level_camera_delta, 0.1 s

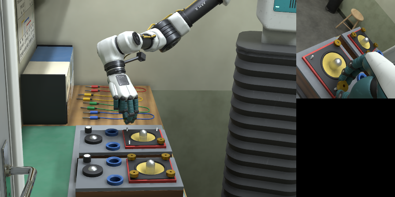R -43 538 1322, 0 100 0, 46 0 -89, 15, tips 15 32 125, 24 61 125, 6 62 126, -10 43 56, -22 42 51. Base. Camera 697, 1 34 94, 100 -4 0

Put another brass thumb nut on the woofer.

R503510495500496500486t501513496i499495499m500492497r500499500l501500500
